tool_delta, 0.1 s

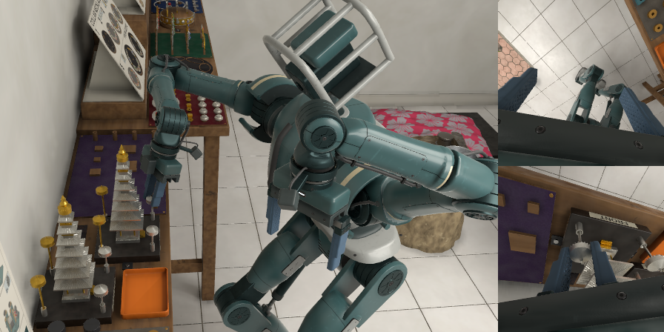R -191 840 1117, -23 96 -17, 61 1 -79, 26. L 119 586 679, -1 100 -3, -74 2 67, 110. Base. Camera 923, 3 55 84, 100 -6 0

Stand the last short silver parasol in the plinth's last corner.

R501500504500500500474 L500500500 B500500500
